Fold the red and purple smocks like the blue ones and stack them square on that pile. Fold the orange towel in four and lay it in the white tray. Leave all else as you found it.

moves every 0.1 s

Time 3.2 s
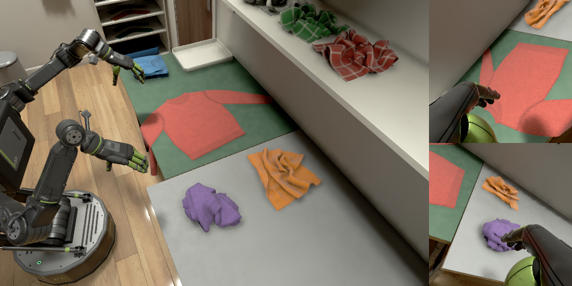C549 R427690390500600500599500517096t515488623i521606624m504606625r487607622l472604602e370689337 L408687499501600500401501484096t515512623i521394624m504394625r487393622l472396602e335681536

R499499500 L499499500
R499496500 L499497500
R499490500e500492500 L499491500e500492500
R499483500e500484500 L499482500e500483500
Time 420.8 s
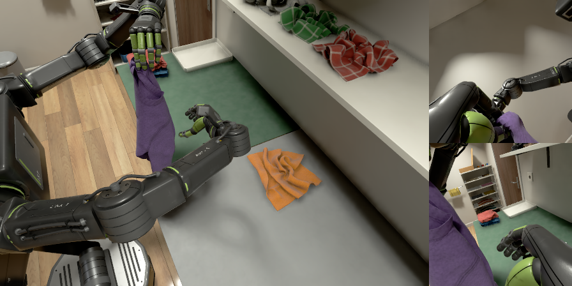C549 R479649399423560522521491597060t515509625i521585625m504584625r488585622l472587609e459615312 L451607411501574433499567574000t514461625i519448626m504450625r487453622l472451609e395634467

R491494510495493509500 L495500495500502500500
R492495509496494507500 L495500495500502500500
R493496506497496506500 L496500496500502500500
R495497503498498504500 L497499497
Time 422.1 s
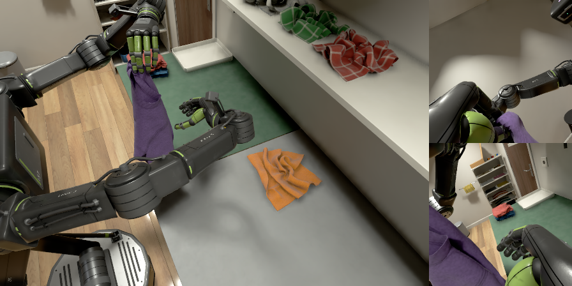C549 R475647403414550511513500599060t515509625i521585625m504584625r488585622l472587609e460618323 L449608409499574433502567574000t514461625i519448626m504450625r487453622l472451609e396634466

hold
hold
hold
hold
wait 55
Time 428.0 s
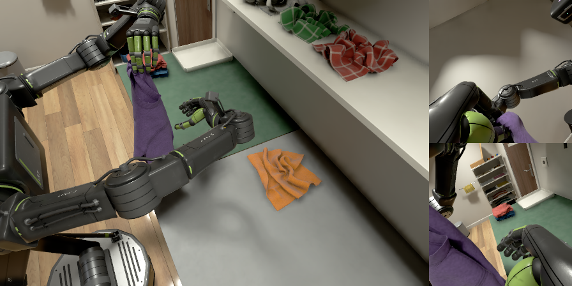C549 R475647403414550511513500599060t515509625i521585625m504584625r488585622l472587609e460618323 L449608409499574433502567574000t514461625i519448626m504450625r487453622l472451609e396634466

R498497501500496500500t500502500i500497500m500498500r500498500l500498500
R497494502500493500500t500505500i500495500m500495500r500495500l500495500
R495492504500490500500i500495500m500495500l500495500
R493490504500488500500t500504500i500495500m500495500r500495500l500495500
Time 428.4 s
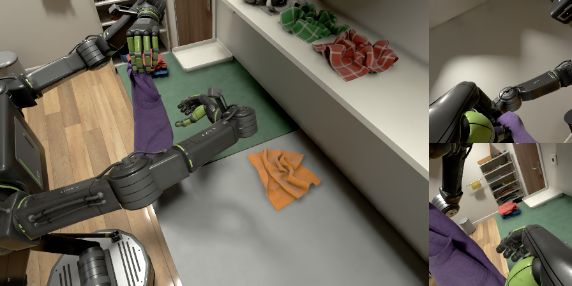C549 R475645404414550503503500600052t515513625i521580625m504580625r488581622l472582609e459621330 L449608409499574433502567574000t514461625i519448626m504450625r487453622l472451609e396634466

R490493503500487500500t500501500i500499500m500499500
R489496501500489500500t500510499i499495500m500497500
R486498499500494501500t500504500i500497500m500498500
R483500496t501512498i500493499m500496499
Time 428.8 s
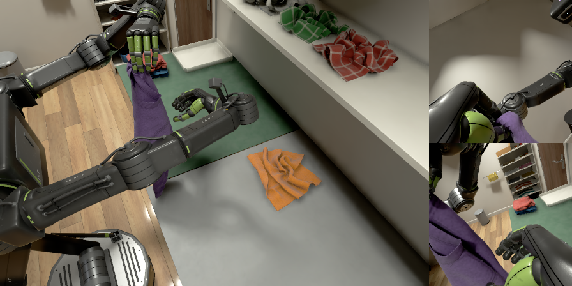C549 R471643405414550490488500599041t515520624i521576625m504577625r488578622l472580609e457624341 L449608409499574433502567574000t514461625i519448626m504450625r487453622l472451609e396634466

R482500493t500496500i500502500m500501500
R482501492500500499500e505492477
R483503492e504495479
R485505493
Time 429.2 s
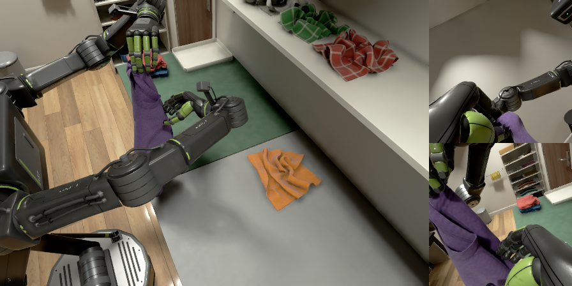C549 R464644402414550489488500599045t515517624i521577625m504577625r488578622l472580609e459619329 L449608409499574433502567574000t514461625i519448626m504450625r487453622l472451609e396634466

R489507494
R492509495
R495510497
R498510498
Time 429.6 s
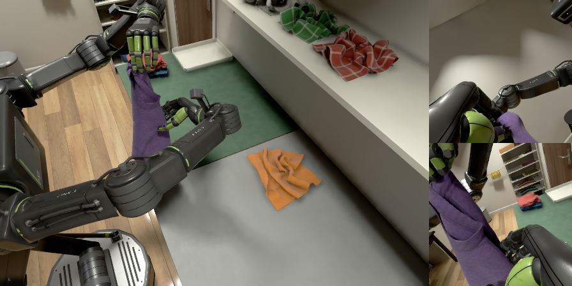C549 R461648401414550489488500599046t515516624i521577625m504577625r488578622l472580609e460618324 L449608409499574433502567574000t514461625i519448626m504450625r487453622l472451609e396634466

R499508498
R498506499
R498503499
hold
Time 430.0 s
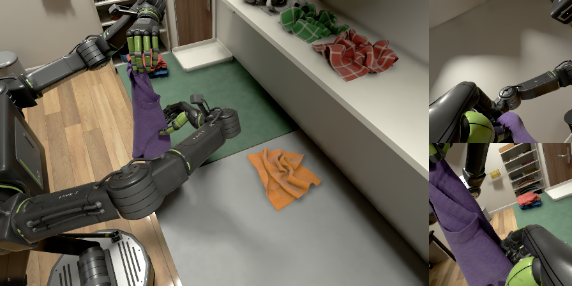C549 R461651400414550489488500599046t515516624i521577625m504577625r488578622l472580609e460620323 L449608409499574433502567574000t514461625i519448626m504450625r487453622l472451609e396634466

hold
hold
hold
hold
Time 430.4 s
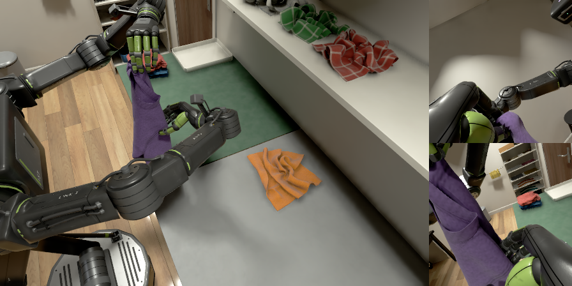C549 R461651400414550489488500599046t515516624i521577625m504577625r488578622l472580609e460620323 L449608409499574433502567574000t514461625i519448626m504450625r487453622l472451609e396634466

hold
hold
hold
hold
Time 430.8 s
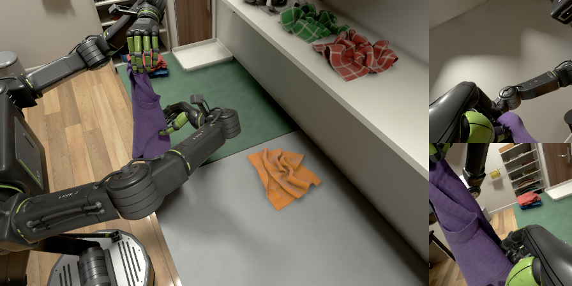C549 R461651400414550489488500599046t515516624i521577625m504577625r488578622l472580609e460620323 L449608409499574433502567574000t514461625i519448626m504450625r487453622l472451609e396634466

hold
hold
hold
hold
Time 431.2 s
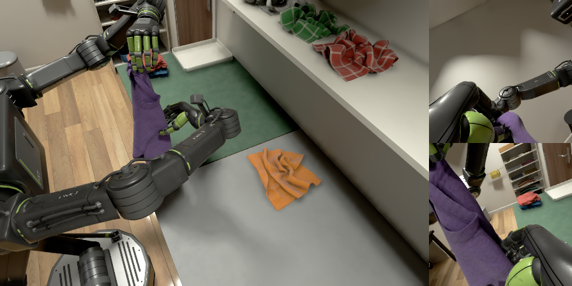C549 R461651400414550489488500599046t515516624i521577625m504577625r488578622l472580609e460620323 L449608409499574433502567574000t514461625i519448626m504450625r487453622l472451609e396634466

hold
hold
hold
hold
hold
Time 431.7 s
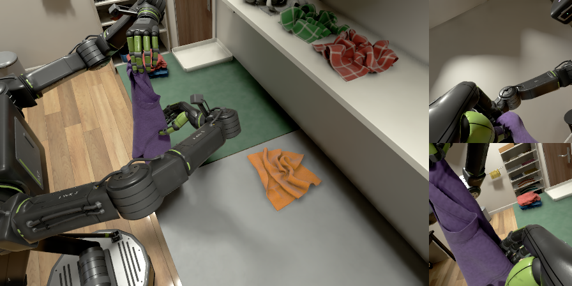C549 R461651400414550489488500599046t515516624i521577625m504577625r488578622l472580609e460620323 L449608409499574433502567574000t514461625i519448626m504450625r487453622l472451609e396634466

hold
hold
hold
hold
hold
